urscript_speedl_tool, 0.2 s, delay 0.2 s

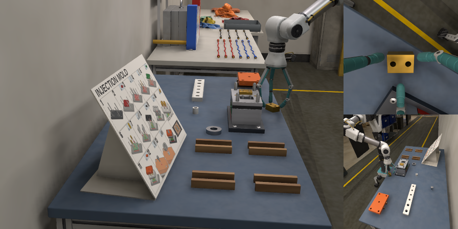R 394 502 1584, 0 100 0, -8 0 -100, 62, tips 0 -37 199, 32 19 199, -32 18 199. Base. Camera 532, 0 33 94, 100 -1 0

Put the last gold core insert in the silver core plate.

speedl(in_tool([0.000, 0.002, 0.001, 0.00, 0.00, 0.00]), a=5)
rq_move(165)
set_thumb([0.000, 0.000, 0.000])
set_index([0.000, 0.000, 0.000])
set_middle([0.000, 0.000, 0.000])
set_base([0.000, 0.000, 0.00])
